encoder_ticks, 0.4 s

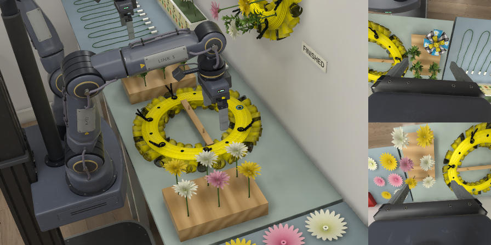R joints 10 8 7 76 -21 95 -6, 414 -354 291, 0 0 -100, 0 100 0, 110. L joints 2 -8 4 101 -19 88 3, 325 301 258, 0 0 -100, 0 100 0, 110. Torso joints 485. Base. Camera 59 -1425 1136, 19 77 -61, 94 -31 -10
2167,2134,2130,2912,1809,3129,1985,110,2075,1956,2096,3192,1826,3053,2076,110,485,0,0,2048

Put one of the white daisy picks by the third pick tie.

2157,2135,2125,2894,1808,3147,1985,110,2075,1956,2100,3173,1827,3071,2074,110,453,0,0,2048
